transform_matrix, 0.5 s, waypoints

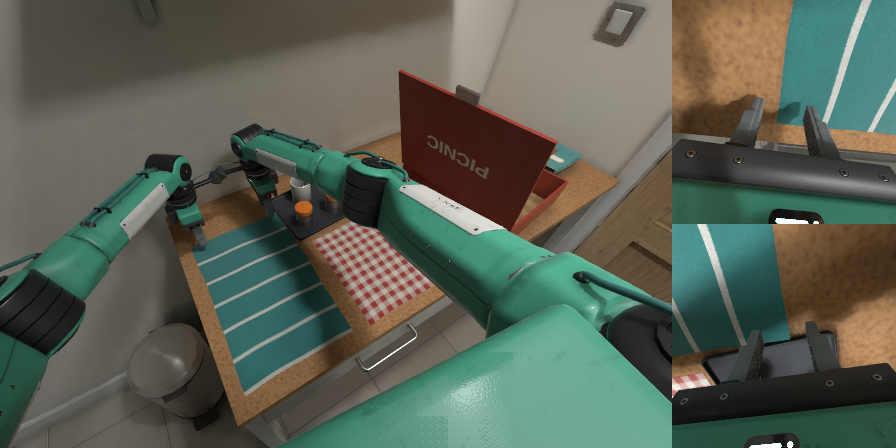R 785 -108 45, -4 0 -100, 99 12 -4, 46. L 761 80 38, -4 0 -100, -99 -12 4, 44. Base. Head -24 48. Camera 130 -32 680, 61 -27 -75, -41 -91 0
right matrix: -0.116 0.993 -0.036 0.785 0.993 0.116 -0.003 -0.108 0.001 -0.037 -0.999 0.045; gripper: 0.046
left matrix: 0.120 -0.992 -0.043 0.761 -0.993 -0.120 -0.004 0.080 -0.001 0.044 -0.999 0.038; gripper: 0.044
base: 0.000 0.000 0.000
head: -0.418 0.839

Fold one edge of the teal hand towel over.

right matrix: -0.117 0.993 -0.028 0.786 0.993 0.117 0.000 -0.110 0.004 -0.028 -1.000 0.015; gripper: 0.043
left matrix: 0.112 -0.993 -0.039 0.757 -0.994 -0.112 -0.001 0.082 -0.003 0.039 -0.999 0.010
head: -0.417 0.841
